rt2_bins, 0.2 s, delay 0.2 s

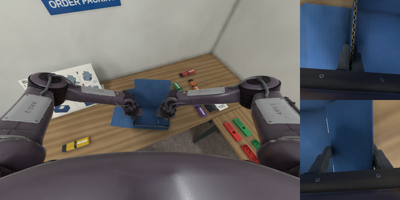R 439 -95 53, 26 -1 -97, -5 -100 -1, 70. L 463 103 20, 26 -1 -97, -5 -100 0, 2. Base. Head 0 57. Camera 122 0 757, 54 0 -84, 0 -100 0

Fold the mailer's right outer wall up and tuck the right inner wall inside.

0 128 125 122 128 128 128 148 128 128 128 128 128 128 255 128 128 128 128 128
